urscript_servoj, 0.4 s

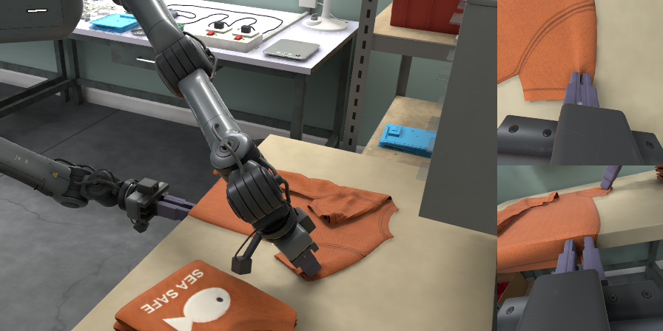R joints 31 -13 -113 52 56 -13 48, 401 287 737, 73 68 0, 68 -73 0, 13. L joints 58 13 -32 28 -3 -87 104, 679 421 770, -5 56 -83, 100 9 1, 2. Torso joints 339. Base. Camera 1323 11 1366, -81 36 -47, 39 92 4
servoj([0.5381, -0.2200, -1.9740, 0.9158, 0.9743, -0.2314, 0.8423]) # right
rq_move(220) # right
servoj([1.0076, 0.2276, -0.5628, 0.4885, -0.0445, -1.5147, 1.8200]) # left
rq_move(248) # left
set_torso([0.339])
set_base([0.000, 0.000, 0.0000])

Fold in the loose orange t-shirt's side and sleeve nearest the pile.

servoj([0.5799, -0.2559, -2.0728, 0.8765, 1.0040, -0.3085, 0.9261]) # right
rq_move(247) # right
servoj([1.0109, 0.2232, -0.5625, 0.4716, -0.0444, -1.5043, 1.8193]) # left
rq_move(255) # left
set_torso([0.340])
set_base([0.000, 0.000, 0.0004])
